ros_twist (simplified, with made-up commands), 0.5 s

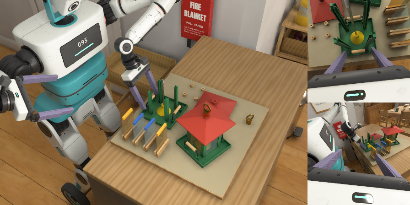R 256 -216 1145, 23 88 -41, 86 -38 -33, 128. L 373 104 922, 41 3 -91, 8 -100 0, 92. Base. Camera 1001 -635 1878, -45 54 -71, 80 60 -5

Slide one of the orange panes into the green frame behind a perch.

right_twist: {linear: {x: 0.000, y: 0.000, z: 0.000}, angular: {x: 0.00, y: 0.00, z: 0.00}}
right_gripper: {position: 0.128}
left_twist: {linear: {x: -0.042, y: -0.006, z: 0.097}, angular: {x: 0.00, y: 0.00, z: -0.05}}
left_gripper: {position: 0.092}
cmd_vel: {linear: {x: 0.000, y: 0.000}, angular: {z: 0.000}}
